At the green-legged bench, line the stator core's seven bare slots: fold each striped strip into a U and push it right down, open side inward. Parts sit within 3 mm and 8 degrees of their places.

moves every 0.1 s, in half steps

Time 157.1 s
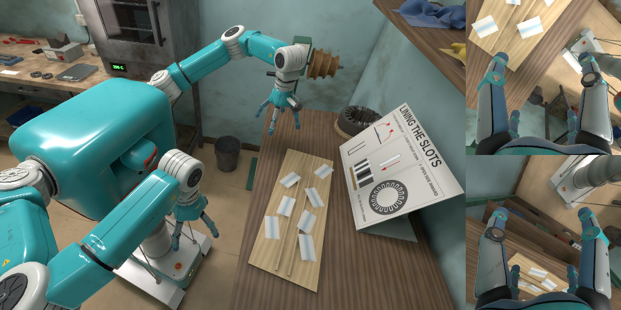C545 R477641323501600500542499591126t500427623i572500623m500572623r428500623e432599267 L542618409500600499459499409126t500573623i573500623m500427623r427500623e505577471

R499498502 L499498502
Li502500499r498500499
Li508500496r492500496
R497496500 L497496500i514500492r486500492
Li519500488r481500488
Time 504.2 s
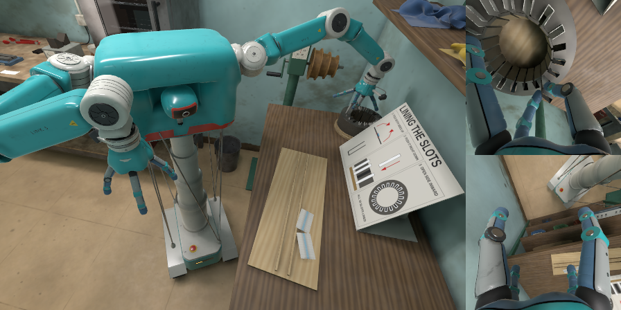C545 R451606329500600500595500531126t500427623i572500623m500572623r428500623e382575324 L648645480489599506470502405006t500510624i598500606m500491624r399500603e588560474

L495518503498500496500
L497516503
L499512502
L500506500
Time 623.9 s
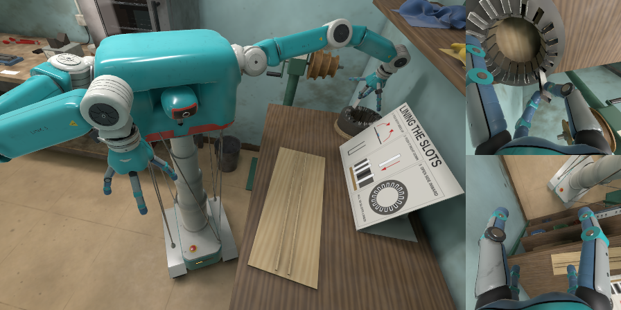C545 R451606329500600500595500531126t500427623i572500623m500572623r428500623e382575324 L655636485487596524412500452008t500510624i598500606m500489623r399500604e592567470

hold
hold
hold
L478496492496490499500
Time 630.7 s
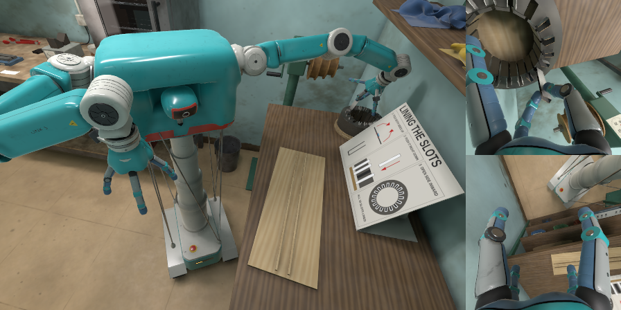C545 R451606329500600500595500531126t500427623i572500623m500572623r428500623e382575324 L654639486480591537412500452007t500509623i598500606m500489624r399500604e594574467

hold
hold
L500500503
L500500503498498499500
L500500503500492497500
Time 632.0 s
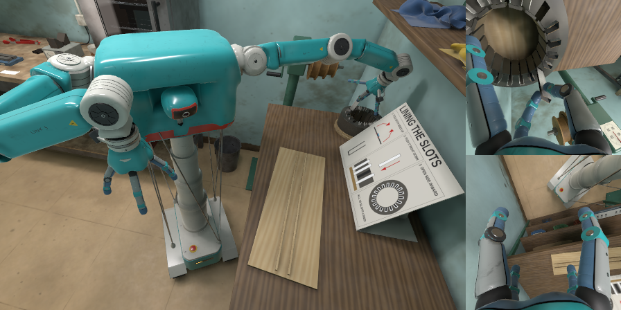C545 R451606329500600500595500531126t500427623i572500623m500572623r428500623e382575324 L655640485479592534418502443007t500509623i598500606m500489624r399500604e595578465

L500498497
hold
hold
hold
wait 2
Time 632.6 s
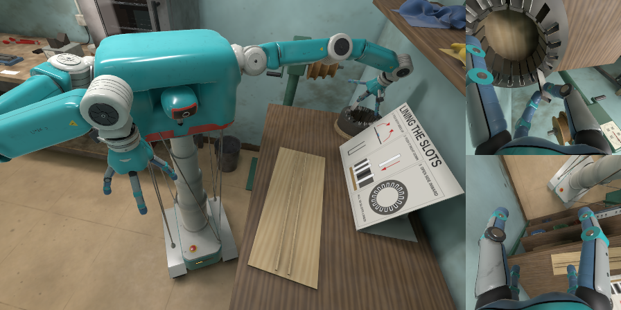C545 R451606329500600500595500531126t500427623i572500623m500572623r428500623e382575324 L655640485479592534418502443007t500509623i598500606m500489624r399500604e595578465

L502500501499502502500
hold
L499502502497502500500
L496502505496502499500
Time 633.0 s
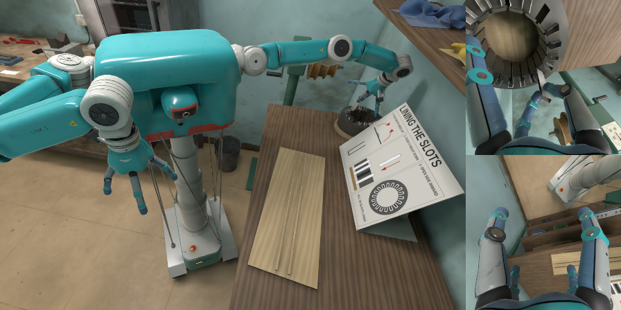C545 R451606329500600500595500531126t500427623i572500623m500572623r428500623e382575324 L655640485479592533417501444007t500509623i598500606m500489624r399500604e595579465

L496504507494502498500
L496504507493502496500
hold
hold
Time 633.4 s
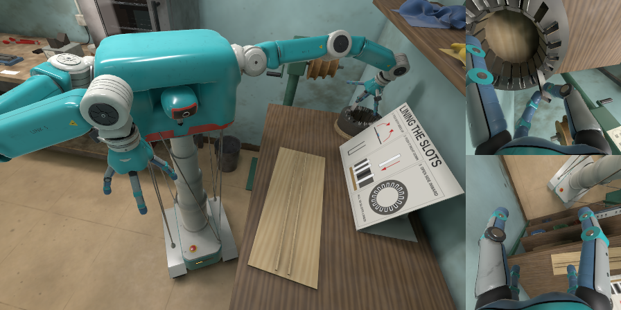C545 R451606329500600500595500531126t500427623i572500623m500572623r428500623e382575324 L655641486481593530416500445007t500509623i598500606m500489624r399500604e594576467

hold
hold
hold
L497502503494500498500
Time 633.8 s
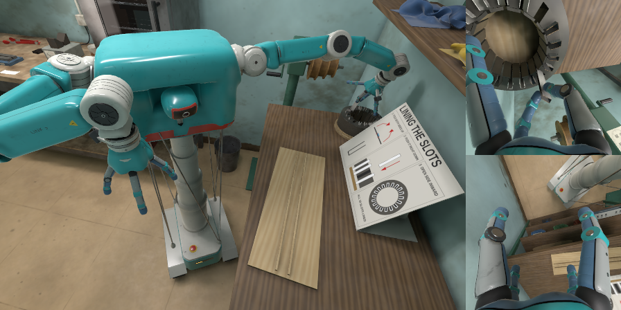C545 R451606329500600500595500531126t500427623i572500623m500572623r428500623e382575324 L655641486481594529416500445007t500509623i598500606m500489624r399500604e594576467

L495506506488500495500
L495510509487502494500
L495512509488502493500
L495518506486500491500
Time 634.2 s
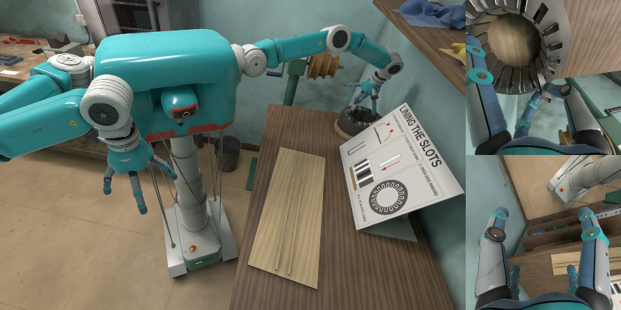C545 R451606329500600500595500531126t500427623i572500623m500572623r428500623e382575324 L654644487486597521416499446006t500509623i598500606m500489624r399500604e593571470

L495520506486500491500
L496522507488500493500
L498522506489500494500
L499514504
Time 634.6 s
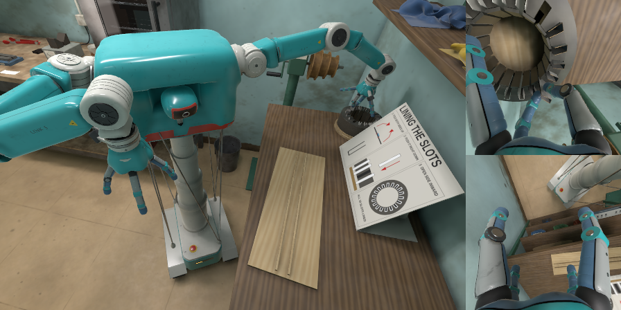C545 R451606329500600500595500531126t500427623i572500623m500572623r428500623e382575324 L653649488491599513416499446006t500509623i598500606m500489624r399500604e592569472

hold
hold
hold
hold
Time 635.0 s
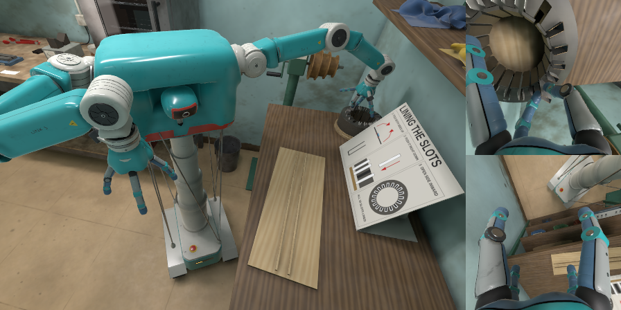C545 R451606329500600500595500531126t500427623i572500623m500572623r428500623e382575324 L653650488491599513416499446006t500509623i598500606m500489624r399500604e592570473

Lt500509500i498500502m500493500r505500505
Lt500514500m500488500
hold
hold
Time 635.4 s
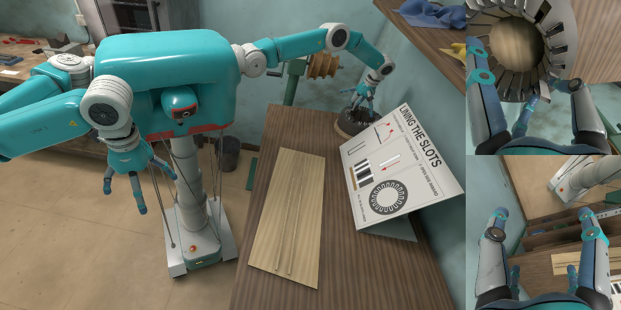C545 R451606329500600500595500531126t500427623i572500623m500572623r428500623e382575324 L653650488491599513416499446029t500522623i597500608m500479623r403500608e592570472

Lm500496500
hold
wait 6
L499492502
L499480502
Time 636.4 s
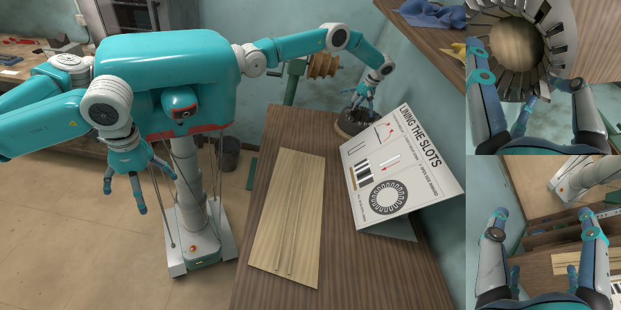C545 R451606329500600500595500531126t500427623i572500623m500572623r428500623e382575324 L653649488491599513416499446033t500523623i596500608m500477623r404500608e592569472

L499474502
L500472500
L503476505501502493500
L508482515504506483500
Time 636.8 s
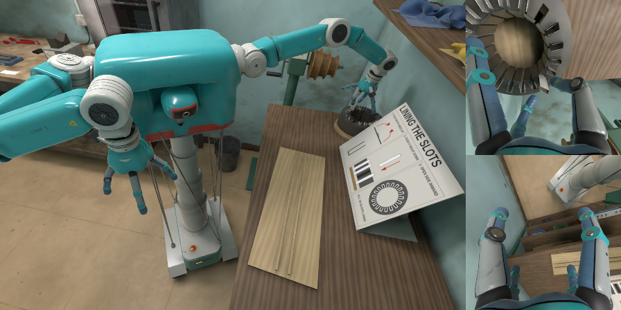C545 R451606329500600500595500531126t500427623i572500623m500572623r428500623e382575324 L654644488493599513415501447033t500523623i596500608m500477623r404500608e591565473

L512486523508510475500
L514486527507514472500
L511494522505510478500
L504506511503504490500
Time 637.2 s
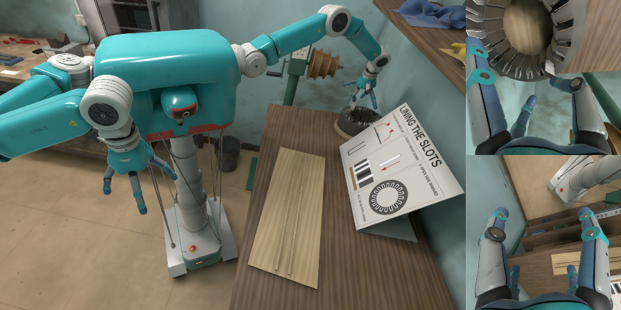C545 R451606329500600500595500531126t500427623i572500623m500572623r428500623e382575324 L657642493512598518413519454033t500523623i596500608m500477623r404500608e588556473

L503518503
L500522500
L500524500
L499526502
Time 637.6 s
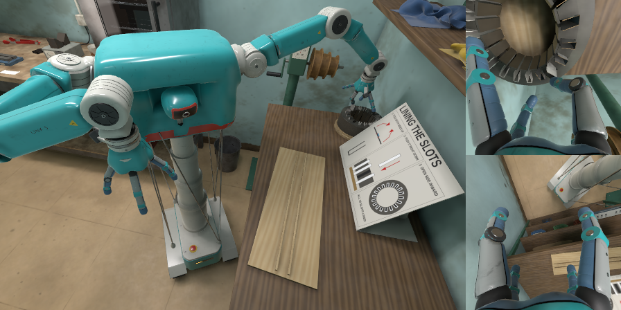C545 R451606329500600500595500531126t500427623i572500623m500572623r428500623e382575324 L657647493513597518413520455033t500523623i596500608m500477623r404500608e589559473

L499522502
L499514502
L500508500
L500504500
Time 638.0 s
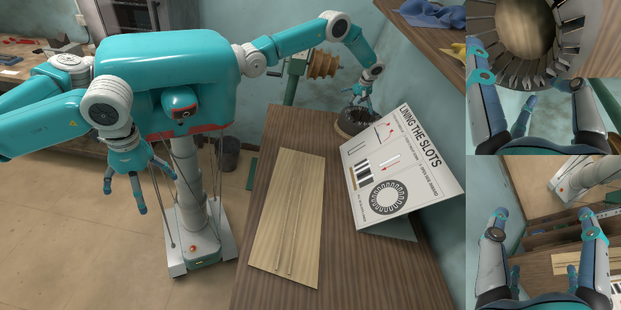C545 R451606329500600500595500531126t500427623i572500623m500572623r428500623e382575324 L657651493513597518413520455032t500522623i596500608m500477623r404500608e589561473

L500506500t500501500
hold
L500498500t500503501
L500486500
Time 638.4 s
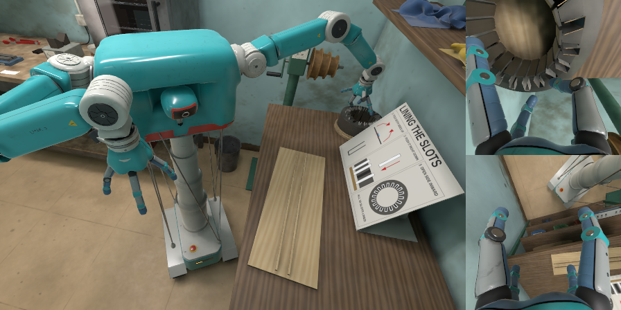C545 R451606329501600500595500531126t500427623i572500623m500572623r428500623e382575324 L657651493513597518413520455032t500522622i596500608m500477623r404500608e589561473

L502478494500500497500t500503501
L507478482498500493500t500501500
L509490471496502492500t500499500
L509506471496502492500
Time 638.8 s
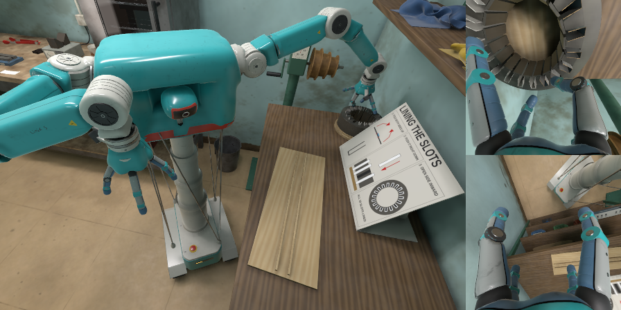C545 R451606329501600500595500531126t500427623i572500623m500572623r428500623e382575324 L659648489516597517414523455034t500524623i596500608m500477623r404500608e588558473

L504518480496500492500
L501522493496500492500
L499516502
L499506502
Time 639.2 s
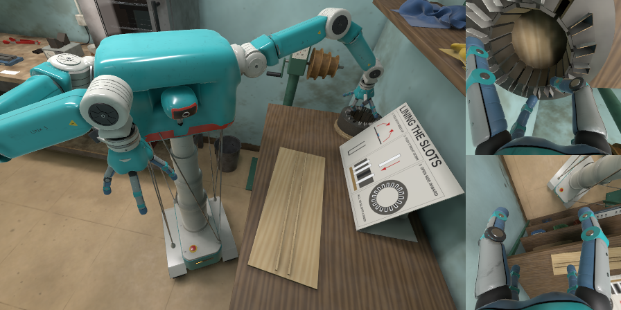C545 R451606329500600500595500531126t500427623i572500623m500572623r428500623e382575324 L659651486521597515415526455033t500523623i596500608m500477623r404500608e589559473

hold
hold
hold
hold
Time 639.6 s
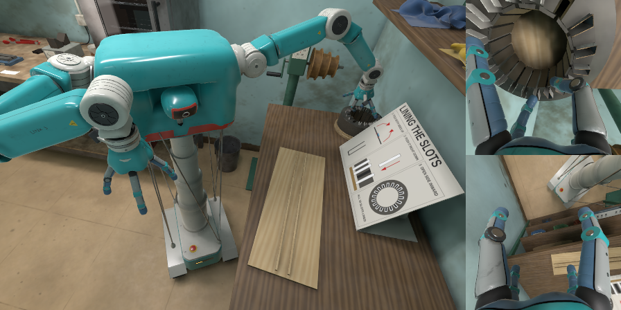C545 R451606329500600500595500531126t500427623i572500623m500572623r428500623e382575324 L659652486521597515415526455033t500523623i596500608m500477623r404500608e589559473

hold
hold
hold
hold
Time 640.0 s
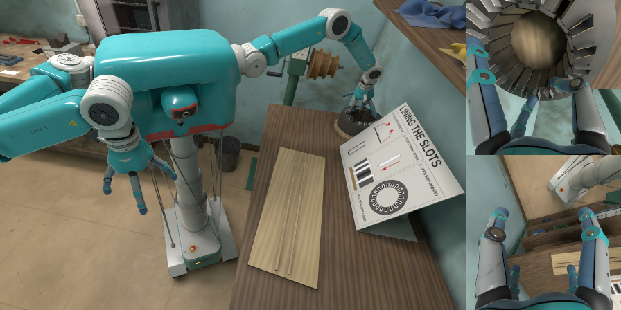C545 R451606329500600500595500531126t500427623i572500623m500572623r428500623e382575324 L659652486521597515415526455033t500523623i596500608m500477623r404500608e589559473

hold
hold
hold
hold
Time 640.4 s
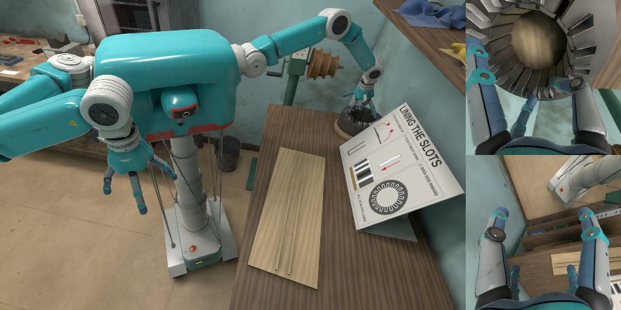C545 R451606329500600500595500531126t500427623i572500623m500572623r428500623e382575324 L659652486521597515415526455033t500523623i596500608m500477623r404500608e589559473

hold
hold
hold
hold
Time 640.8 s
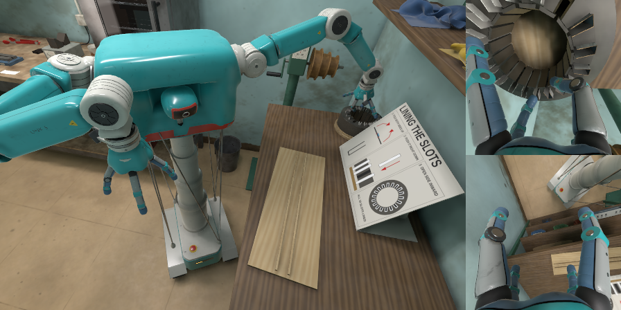C545 R451606329500600500595500531126t500427623i572500623m500572623r428500623e382575324 L659652486521597515415526455033t500523623i596500608m500477623r404500608e589559473

hold
hold
hold
hold
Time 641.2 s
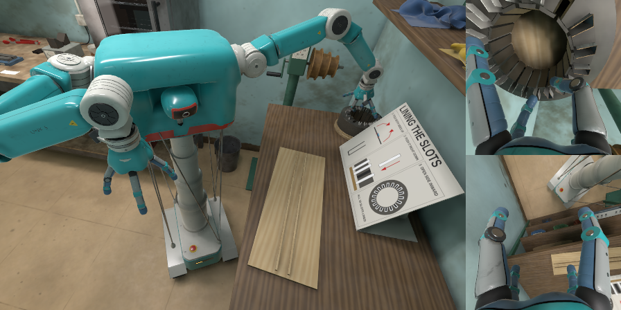C545 R451606329500600500595500531126t500427623i572500623m500572623r428500623e382575324 L659652486521597515415526455033t500523623i596500608m500477623r404500608e589559473

hold
hold
hold
hold
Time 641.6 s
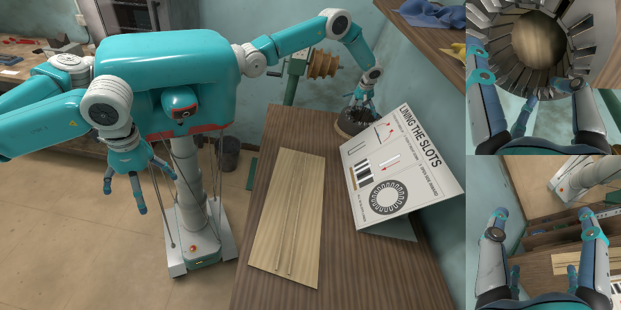C545 R451606329500600500595500531126t500427623i572500623m500572623r428500623e382575324 L659652486521597515415526455033t500523623i596500608m500477623r404500608e589559473

hold
hold
hold
hold
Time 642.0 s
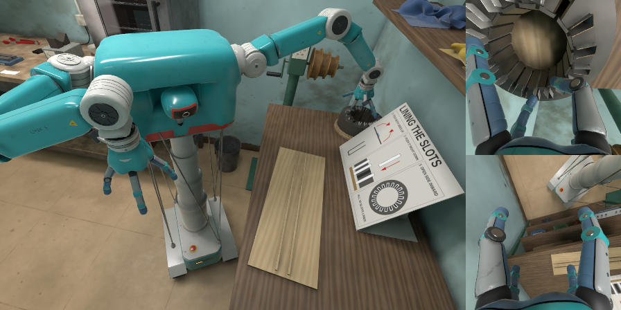C545 R451606329500600500595500531126t500427623i572500623m500572623r428500623e382575324 L659652486521597515415526455033t500523623i596500608m500477623r404500608e589559473

hold
hold
hold
hold
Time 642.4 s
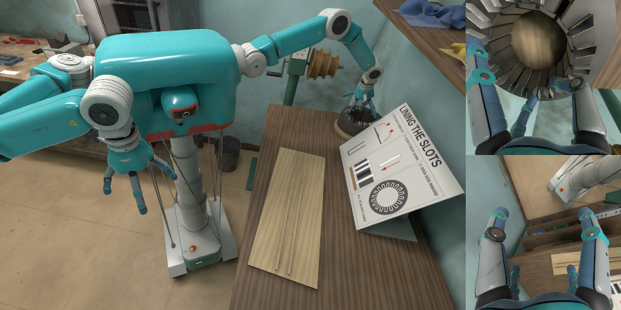C545 R451606329500600500595500531126t500427623i572500623m500572623r428500623e382575324 L659652486521597515415526455033t500523623i596500608m500477623r404500608e589559473

hold
hold
hold
hold
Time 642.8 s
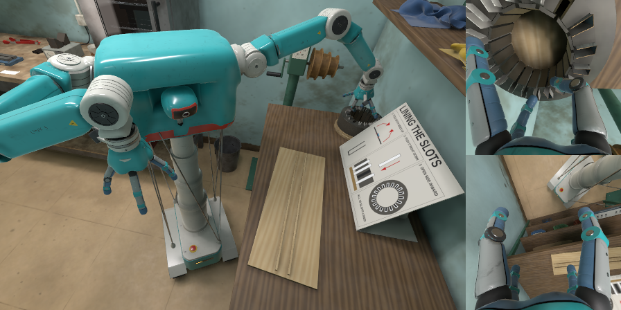C545 R451606329500600500595500531126t500427623i572500623m500572623r428500623e382575324 L659652486521597515415526455033t500523623i596500608m500477623r404500608e589559473

hold
hold
hold
hold
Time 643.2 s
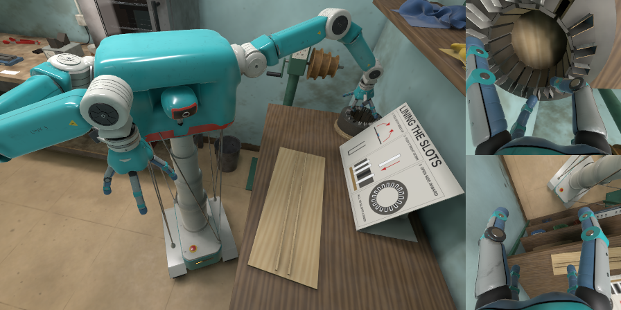C545 R451606329500600500595500531126t500427623i572500623m500572623r428500623e382575324 L659652486521597515415526455033t500523623i596500608m500477623r404500608e589559473

hold
hold
hold
hold
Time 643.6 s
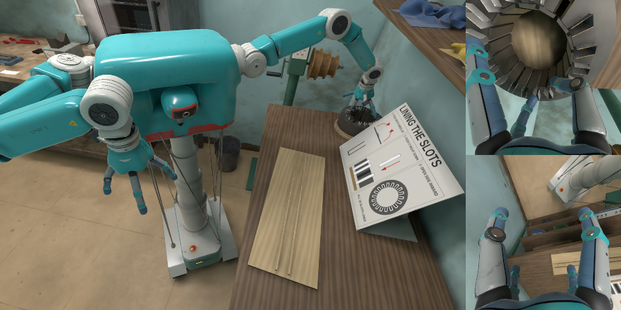C545 R451606329500600500595500531126t500427623i572500623m500572623r428500623e382575324 L659652486521597515415526455033t500523623i596500608m500477623r404500608e589559473

hold
hold
hold
hold
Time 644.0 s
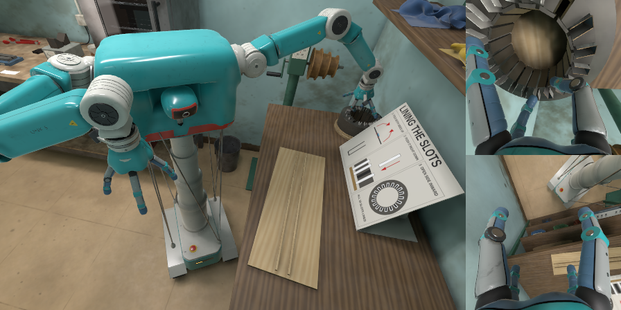C545 R451606329500600500595500531126t500427623i572500623m500572623r428500623e382575324 L659652486521597515415526455033t500523623i596500608m500477623r404500608e589559473

hold
hold
hold
hold
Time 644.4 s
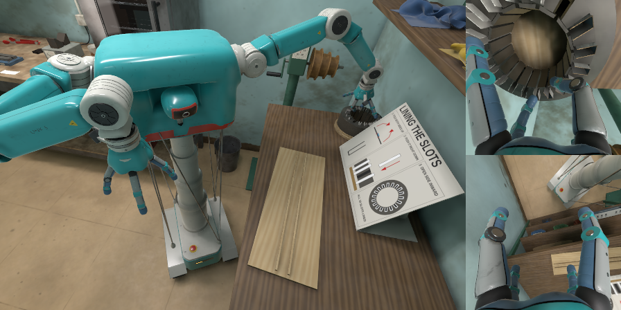C545 R451606329500600500595500531126t500427623i572500623m500572623r428500623e382575324 L659652486521597515415526455033t500523623i596500608m500477623r404500608e589559473

hold
hold
hold
hold
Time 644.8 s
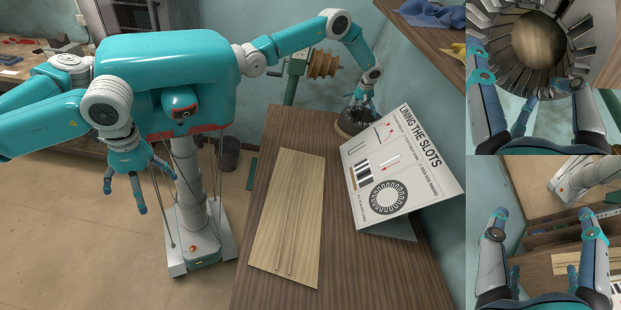C545 R451606329500600500595500531126t500427623i572500623m500572623r428500623e382575324 L659652486521597515415526455033t500523623i596500608m500477623r404500608e589559473

hold
hold
hold
hold
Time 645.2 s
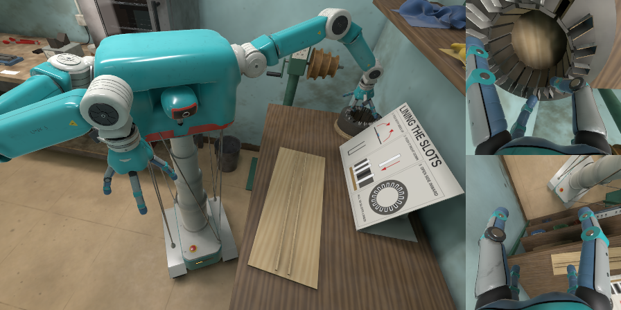C545 R451606329500600500595500531126t500427623i572500623m500572623r428500623e382575324 L659652486521597515415526455033t500523623i596500608m500477623r404500608e589559473

hold
hold
hold
hold
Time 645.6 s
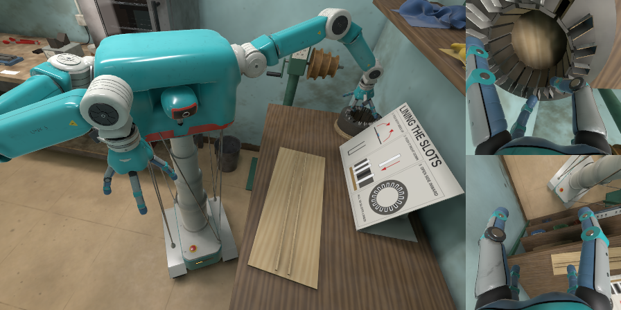C545 R451606329500600500595500531126t500427623i572500623m500572623r428500623e382575324 L659652486521597515415526455033t500523623i596500608m500477623r404500608e589559473

hold
hold
hold
hold
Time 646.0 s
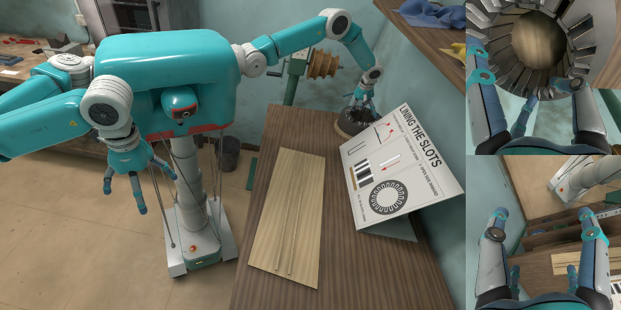C545 R451606329500600500595500531126t500427623i572500623m500572623r428500623e382575324 L659652486521597515415526455033t500523623i596500608m500477623r404500608e589559473

hold
hold
hold
hold
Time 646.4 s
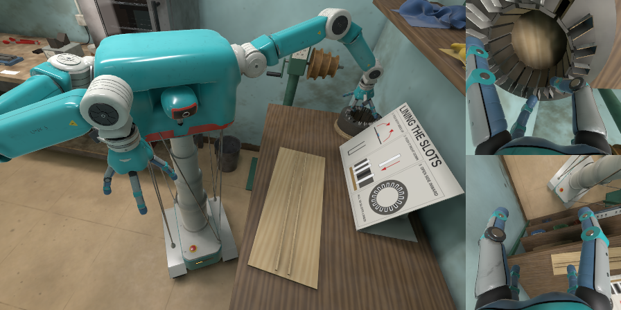C545 R451606329500600500595500531126t500427623i572500623m500572623r428500623e382575324 L659652486521597515415526455033t500523623i596500608m500477623r404500608e589559473

hold
hold
hold
hold
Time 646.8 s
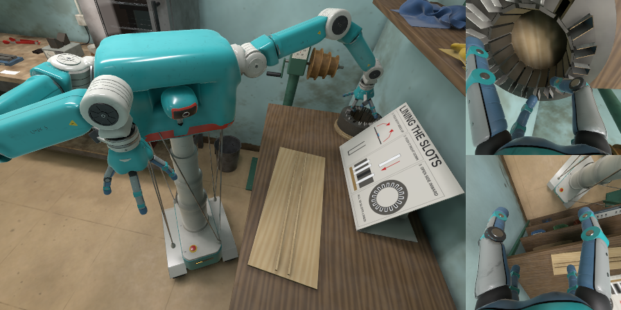C545 R451606329500600500595500531126t500427623i572500623m500572623r428500623e382575324 L659652486521597515415526455033t500523623i596500608m500477623r404500608e589559473

hold
hold
hold
hold
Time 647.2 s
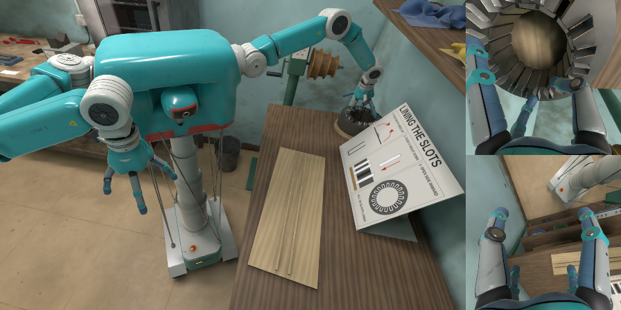C545 R451606329500600500595500531126t500427623i572500623m500572623r428500623e382575324 L659652486521597515415526455033t500523623i596500608m500477623r404500608e589559473

hold
hold
hold
hold
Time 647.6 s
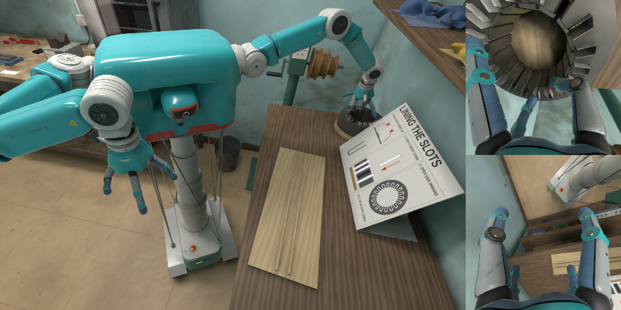C545 R451606329500600500595500531126t500427623i572500623m500572623r428500623e382575324 L659652486521597515415526455033t500523623i596500608m500477623r404500608e589559473

hold
hold
hold
hold
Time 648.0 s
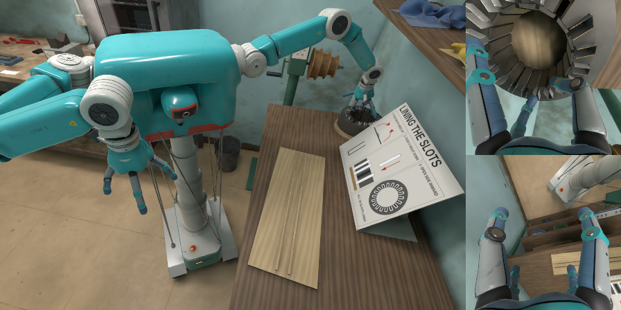C545 R451606329500600500595500531126t500427623i572500623m500572623r428500623e382575324 L659652486521597515415526455033t500523623i596500608m500477623r404500608e589559473

hold
hold
hold
hold
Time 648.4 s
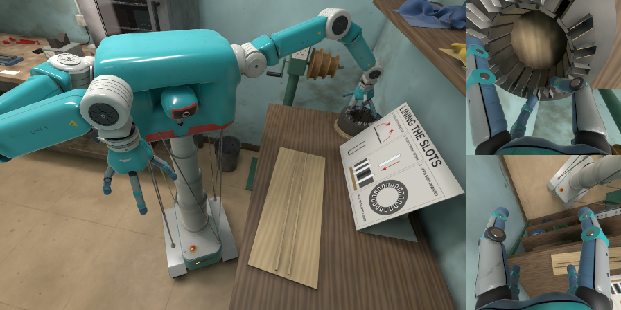C545 R451606329500600500595500531126t500427623i572500623m500572623r428500623e382575324 L659652486521597515415526455033t500523623i596500608m500477623r404500608e589559473

hold
hold
hold
hold
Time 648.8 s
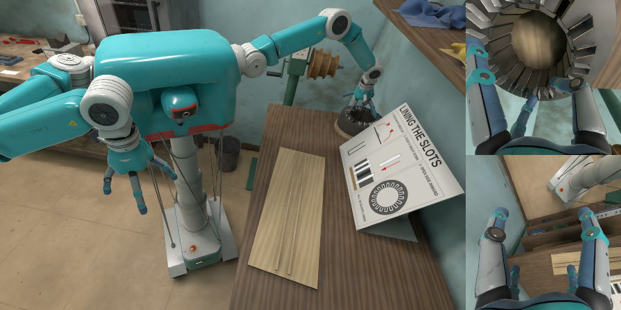C545 R451606329500600500595500531126t500427623i572500623m500572623r428500623e382575324 L659652486521597515415526455033t500523623i596500608m500477623r404500608e589559473

L499500507
L500500513
L498500512
L497498510
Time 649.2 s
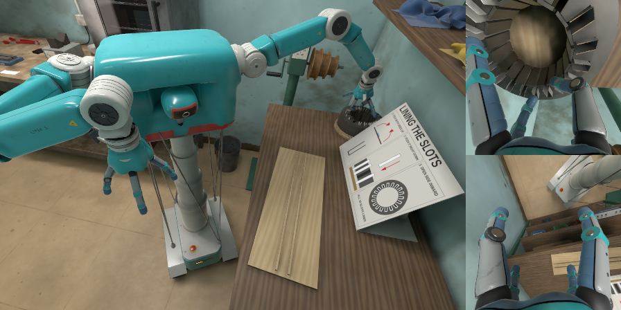C545 R451606329500600500595500531126t500427623i572500623m500572623r428500623e382575324 L659652488521597515415526455033t500523623i596500608m500477623r404500608e589559473

L499498507
L501498506
L503498505
L502498507
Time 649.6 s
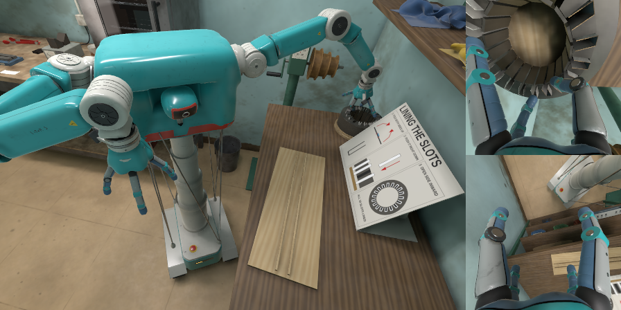C545 R451606329500600500595500531126t500427623i572500623m500572623r428500623e382575324 L659652489521597515415526454034t500524624i596500608m500477623r404500608e589559473

Lt500499499
hold
L497500503t500498499
L494500501
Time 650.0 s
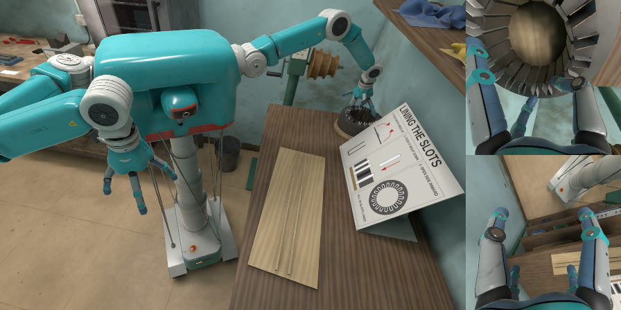C545 R451606329500600500595500531126t500427623i572500623m500572623r428500623e382575324 L659652489521597515415526454035t500525623i596500608m500477623r404500608e589559473

L494498498
L495498496t500498500
L495498496
L495498496t500499500
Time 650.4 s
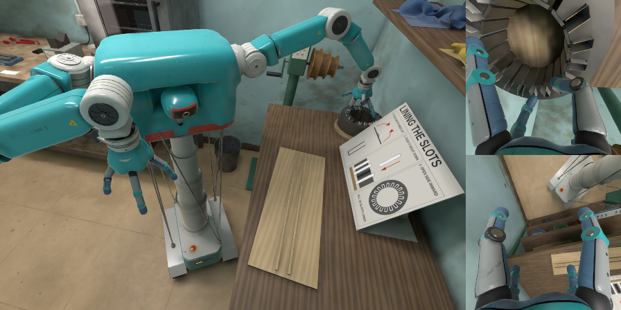C545 R451606329500600500595500531126t500427623i572500623m500572623r428500623e382575324 L658652488521597515415526455032t500522623i596500608m500477623r404500608e588558473

L498496496t500501500
L502492494
L504482493
L502470494
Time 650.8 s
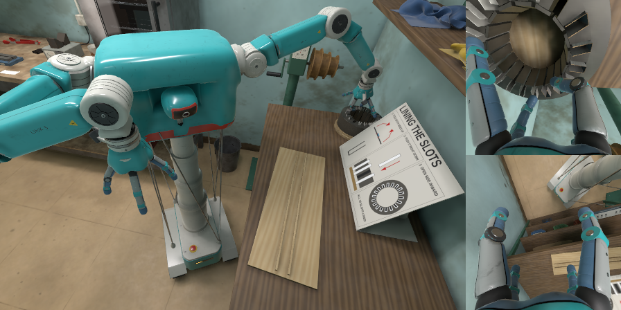C545 R451606329500600500595500531126t500427623i572500623m500572623r428500623e382575324 L658651487521597515415526455033t500523623i596500608m500477623r404500608e588557473

L500460497502500504500
L499456502505500509500
L498454506507498514500
L496458507507498514500
